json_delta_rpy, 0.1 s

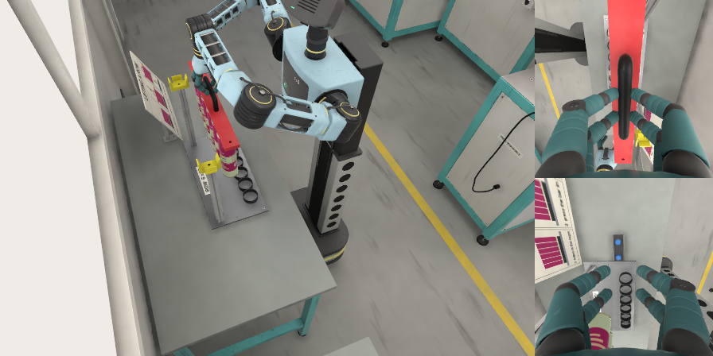R 319 -420 1034, -1 0 -100, -100 0 1, 34, tips 19 -25 131, 19 25 131, -19 25 131, -19 -25 131. L 379 -106 1243, -1 -1 -100, 100 1 -1, 11, tips 18 15 129, 19 -13 130, -19 -13 130, -19 14 130. Base. Camera 550 875 2079, -21 -55 -81, -93 36 0

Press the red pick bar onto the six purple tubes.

{"right": {"position": {"x": 3.6, "y": 0.2, "z": -23.4}}, "left": {"position": {"x": 16.8, "y": 0.2, "z": -1.3}, "grip": 0.00}}
